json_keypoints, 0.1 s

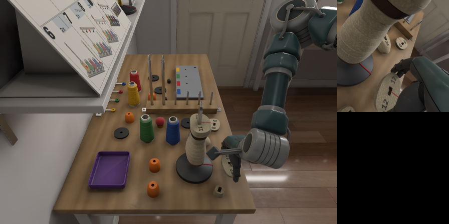R 358 -290 55, -5 -3 -100, 23 -97 2, 83, tips 15 -2 125, 24 96 125, 6 95 125, -10 41 58, -21 41 53. Base. Camera 475 139 591, 13 -76 -63, -99 -16 -1
{"arm": {"points": [363.8, -286.8, 174.6, 346.1, -240.2, 53.9, 369.6, -340.6, 55.7], "thumb": [14.7, -2.5, 124.9], "index": [23.8, 95.9, 125.5], "middle": [6.1, 95.5, 124.9], "ring": [-9.5, 41.0, 58.4], "little": [-21.3, 41.2, 53.0]}, "base": [0.0, 0.0, 0.000]}

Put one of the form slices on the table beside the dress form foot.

{"arm": {"points": [362.5, -287.2, 149.0, 346.9, -247.4, 28.5, 367.1, -333.6, 29.9], "thumb": [14.9, 3.2, 125.7], "index": [23.0, 93.6, 126.5], "middle": [6.2, 91.8, 125.0], "ring": [-9.6, 41.1, 58.3], "little": [-20.9, 41.2, 52.8]}, "base": [-0.2, -0.1, 0.000]}
